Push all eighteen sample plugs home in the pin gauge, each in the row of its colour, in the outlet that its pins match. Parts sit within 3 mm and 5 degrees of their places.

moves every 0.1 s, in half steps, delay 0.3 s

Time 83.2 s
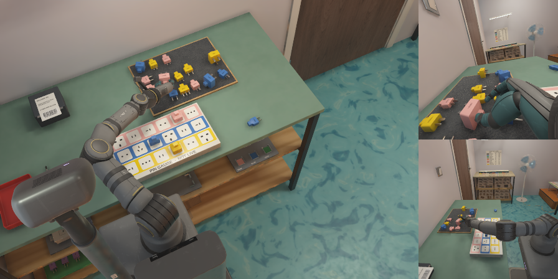C559 R442836528486556582599500517017t513519604i513560606m505536562e403783414

hold
hold
hold
hold
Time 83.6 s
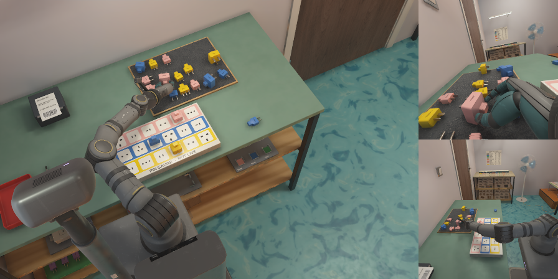C559 R442841529486556582599500517017t513519604i513560606m505536562e404787416

Rt500505500i500494500
R503502500
Ri500494500
Rt499504500i500494500
R500500500i500494500
Rt500504500i500497500
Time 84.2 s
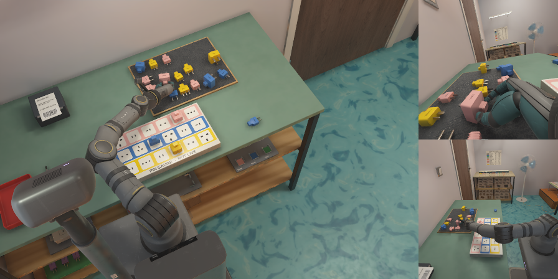C559 R442841529486556582599500517010t513523604i513555606m505536562e404787416

Rt501511497i502487496m500500499
R500498500t503523491i505476489m500500497
R500488500t504531484i507468481
R500474500t504530485i507469482m500500497
